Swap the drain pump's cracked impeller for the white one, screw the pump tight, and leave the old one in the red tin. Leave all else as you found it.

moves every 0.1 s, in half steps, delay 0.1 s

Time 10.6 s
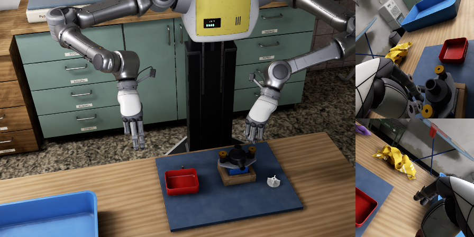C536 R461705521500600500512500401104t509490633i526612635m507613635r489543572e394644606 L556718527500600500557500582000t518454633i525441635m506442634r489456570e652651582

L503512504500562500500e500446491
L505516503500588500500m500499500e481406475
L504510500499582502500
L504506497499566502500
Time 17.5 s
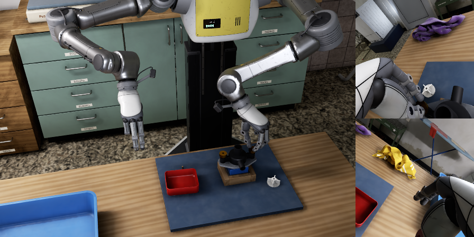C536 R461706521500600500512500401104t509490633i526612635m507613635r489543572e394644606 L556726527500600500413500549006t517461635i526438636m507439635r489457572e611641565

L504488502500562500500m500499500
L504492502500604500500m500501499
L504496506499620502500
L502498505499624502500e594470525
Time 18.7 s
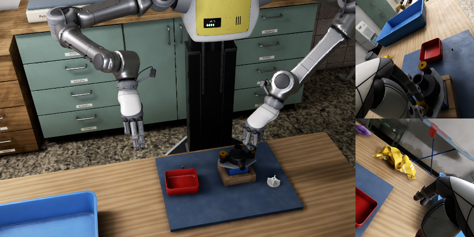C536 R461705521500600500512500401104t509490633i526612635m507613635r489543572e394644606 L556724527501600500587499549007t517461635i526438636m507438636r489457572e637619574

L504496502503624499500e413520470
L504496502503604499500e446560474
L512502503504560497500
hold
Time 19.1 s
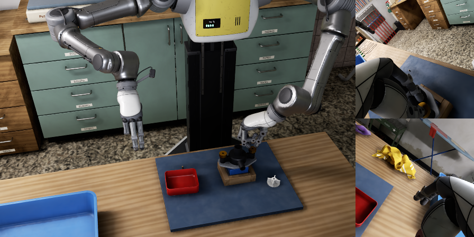C536 R460705521500600500512500401104t509490633i526612635m507613635r489543572e394644606 L556724527499600499595500467007t517461635i526438636m507438636r489457572e621619568

hold
hold
hold
L501510503
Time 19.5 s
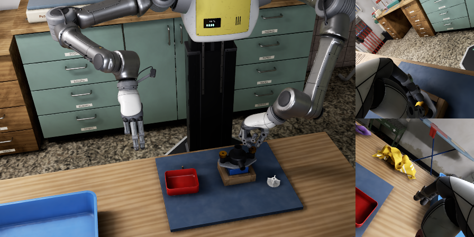C536 R461705521500600500512500401104t509490633i526612635m507613635r489543572e394644606 L557724527500600500591500459007t517461635i526438636m507438636r489457572e620621567

L501518503500492500500e510534498
L501514503500450500500e548518512
L504506502500404500500e571492523
L505506503499382502500
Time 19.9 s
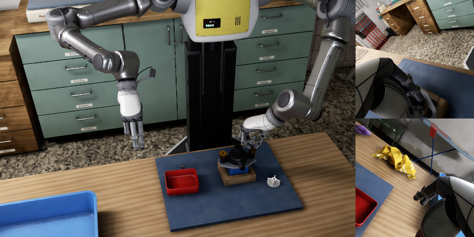C536 R460705521500600500512500401104t509490633i526612635m507613635r489543572e394644606 L556726527500600500596500472006t517461635i526438636m507439634r489457572e624623568

L504504502499378502500
L503506504500376500500m500498502
L503506504500374500500
L505506504500374500500m500497502
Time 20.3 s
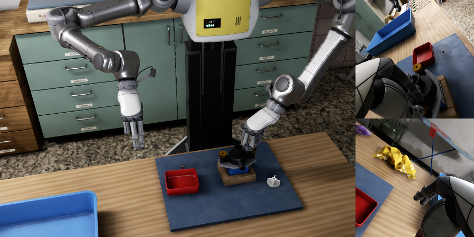C536 R461705521500600500512500401104t509490633i526612635m507613635r489543572e394644606 L556726527500600500583501556006t517461635i526438636m507439634r489457572e636619573

L505506504501376498500m500497502
L505506504501376498500t500500499e428522470
L505506504501376498500m500497502e411522469
L505506504501376498500t500501500e403526472
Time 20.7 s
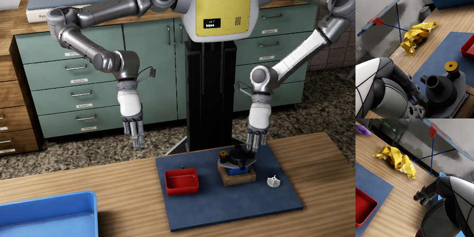C536 R461705521500600500512500401104t509490633i526612635m507613635r489543572e394644606 L556726527499600500508500600006t517461634i526438636m507439634r489457572e629623570

L505506504501376498500m500497503
L503504504501376498500m500496503e411538482
L502504505501384498500m500496503
L501494507501426498500t500499500m500495503
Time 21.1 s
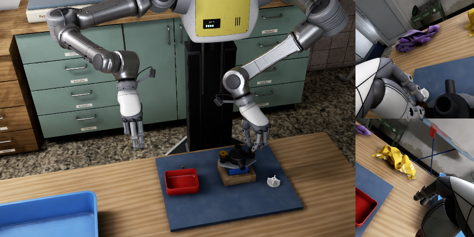C536 R461705521500600500512500401104t509490633i526612635m507613635r489543572e394644606 L556726526499600500427500568006t517462634i526438636m507440635r489457572e611629565

L503486508501480498500
L505486504500544500500e519478502
L503490504500594500500m500501499e554466508
L504496506500618500500m500503498e575466514
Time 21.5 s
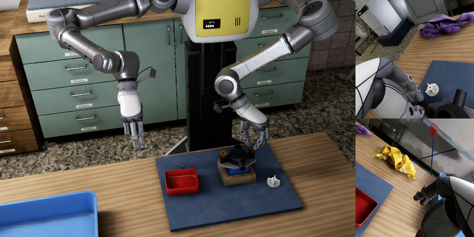C536 R461705521500600500512500401104t509490633i526612635m507613635r489543572e394644606 L556724527500600500415500553008t517461634i526438636m507435637r489457572e608629565

L504500506499624502500
L503498504499626502500e598476527
L503498504499624502500
L503496504501624503500e578482531
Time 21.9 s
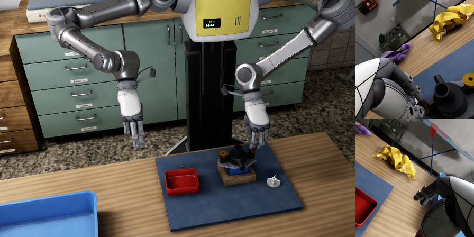C536 R461705521500600500512500401104t509490633i526612635m507613635r489543572e394644606 L556724527501600500486500599007t517461634i526438636m507438636r489457572e625623568

L505498503501626503500
L506496501501626503500
L504498500501624503500
L504498502501624503500e468488489
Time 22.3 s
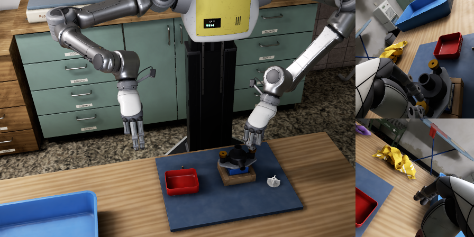C536 R461705521500600500512500401104t509490633i526612635m507613635r489543572e394644606 L556724527501600500569499572007t517461634i526438636m507438636r489457572e637619573

L504496502501624503500
L506500501502624501500
L504500500502614501500
L504508502503574499500e433532477
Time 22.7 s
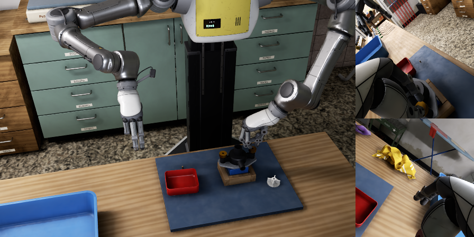C536 R461705521500600500512500401104t509490633i526612635m507613635r489543572e394644606 L556724527500600499600500491007t517461634i526438636m507438636r489457572e627618570

L502512501503520499500e469520490
L501510503502456501500e523498507
L503506504500404500500
L505504503500380500500
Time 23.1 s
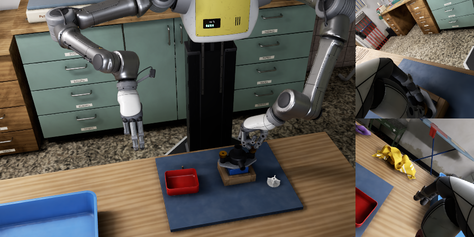C536 R460705521500600500512500401104t509490633i526612635m507613635r489543572e394644606 L556726527500600500596500472006t517461634i526438636m507440634r489457572e622621568

L505506503500376500500m500498502
L503506504500376500500
L503506504500376500500e531536508
L505506504500374500500m501498502
